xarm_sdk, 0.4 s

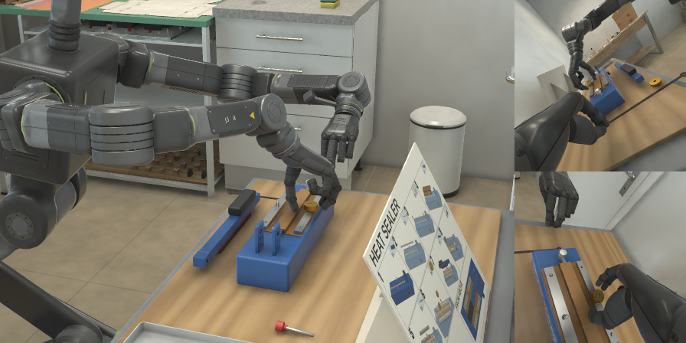R 587 -113 99, -1 -1 -100, 89 45 -2, 45, tips 15 17 124, 24 77 126, 7 76 125, -9 40 64, -22 39 57. L 603 119 69, -6 -37 -93, 15 91 -38, 0, tips 13 -42 124, 24 -47 125, 6 -53 125, -10 -42 60, -22 -41 54. Base. Camera 736 -1506 753, -16 91 -39, 98 17 -1
right.set_servo_cartesian([587.4, -112.7, 98.6, -179.1, 0.3, 116.8])
right.set_gripper_position(397)
right.move_thumb(14.6, 16.7, 124.3)
right.move_index(23.6, 76.9, 125.7)
right.move_middle(6.7, 76.2, 125.1)
right.move_ring(-9.5, 39.9, 64.3)
right.move_little(-21.8, 39.5, 56.9)
left.set_servo_cartesian([603.5, 118.9, 68.9, -157.8, -0.3, 170.9])
left.set_gripper_position(0)
left.move_thumb(13.0, -41.9, 123.8)
left.move_index(23.7, -47.3, 124.6)
left.move_middle(6.0, -52.7, 124.8)
left.move_ring(-10.2, -41.6, 60.2)
left.move_little(-21.7, -40.5, 54.5)
base.move(0.0, 0.0, 0.0)

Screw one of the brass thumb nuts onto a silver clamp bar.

right.set_servo_cartesian([589.4, -110.4, 100.9, -182.8, -0.1, 150.4])
right.set_gripper_position(401)
right.move_thumb(14.7, 16.8, 124.3)
right.move_index(23.6, 76.7, 125.7)
right.move_middle(6.7, 76.3, 124.9)
right.move_ring(-9.5, 39.9, 66.3)
right.move_little(-21.6, 39.5, 59.3)
left.set_servo_cartesian([603.4, 119.1, 69.2, -157.8, -0.3, 170.9])
left.move_thumb(14.3, -45.7, 122.7)
left.move_index(23.8, -49.0, 124.9)
left.move_middle(5.9, -51.8, 124.0)
left.move_ring(-10.3, -41.5, 59.4)
left.move_little(-20.7, -40.6, 54.0)
